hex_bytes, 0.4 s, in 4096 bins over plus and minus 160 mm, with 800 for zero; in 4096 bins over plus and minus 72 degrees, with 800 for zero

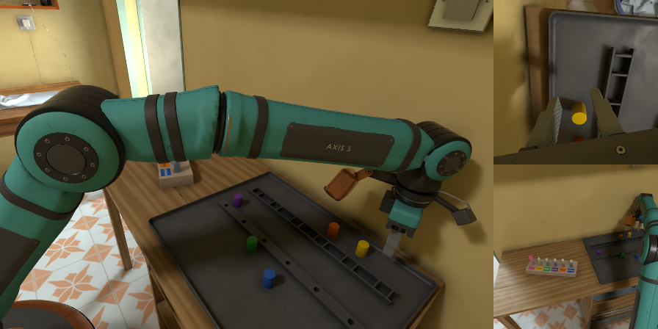R 330 432 422, 0 100 0, -57 0 -82, 38. Camera 1278, 2 51 86, 100 -5 0

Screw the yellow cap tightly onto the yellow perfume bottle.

6717B58A3801802617A86
